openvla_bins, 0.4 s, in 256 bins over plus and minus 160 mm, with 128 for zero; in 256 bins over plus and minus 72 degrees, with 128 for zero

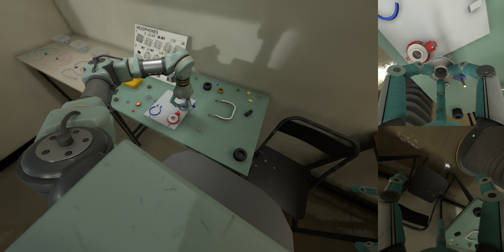R 466 243 305, 0 57 82, -84 -45 31, 142, tips 0 -82 147, 71 41 147, -71 41 147. L -25 -103 669, 0 56 83, 45 -74 50, 28, tips 0 23 132, 20 -12 132, -17 -10 132. Base. Head 33 55. Camera 585, 0 -57 -82

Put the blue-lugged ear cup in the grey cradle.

128 128 128 128 128 128 255 128 128 128 128 128 128 128 128 128 45 116 143 128 97 84 24 128 131 130 131 126 130 125 126 130 128 128 128 128 128
